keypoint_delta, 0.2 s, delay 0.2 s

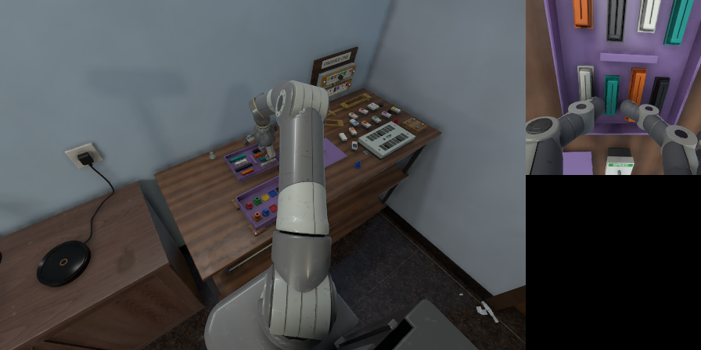R 12 798 809, 6 99 11, -51 -6 86, 18, tips 0 -23 176, 30 118 163, 0 19 178, -30 117 163. Base. Camera 843, 0 76 65, 100 0 0

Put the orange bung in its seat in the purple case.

R499486500500499504504500496t500502499i500507494m500500500r500507495 B500500500
